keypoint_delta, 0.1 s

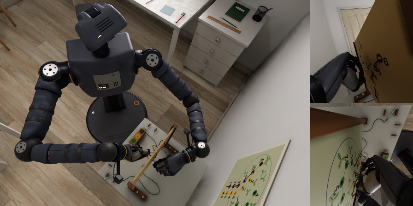R 52 853 168, 94 21 26, -20 98 -6, 6, tips 17 31 106, 18 62 108, 6 43 74, -10 40 66, -21 39 59. L 73 858 117, -78 62 -10, 48 70 53, 0, tips 18 -37 106, 20 -51 108, 6 -44 67, -10 -41 60, -22 -40 54. Base. Camera 1791, 8 89 44, 100 -9 0

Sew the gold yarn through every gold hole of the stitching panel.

R502502501498505500500493501t500504500i500496499m500500500r500500500l500500499 L500500500502503503498497498t500498499i500502498m500500500r500500500l500500499 B500500500
